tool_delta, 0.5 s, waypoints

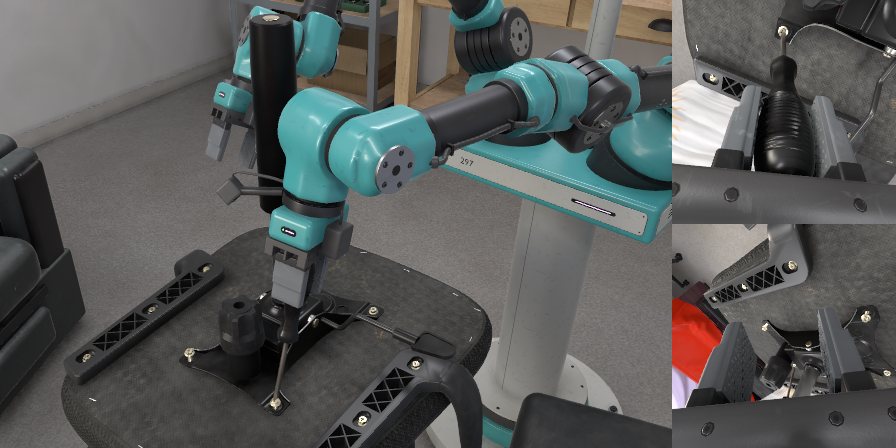R -166 478 973, -33 88 -35, 73 47 49, 49. L -45 484 640, -18 97 -14, 45 21 87, 34. Camera 1450, 0 53 85, 100 0 0

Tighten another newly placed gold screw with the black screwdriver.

R500500500500499499500 L500500498500501385467
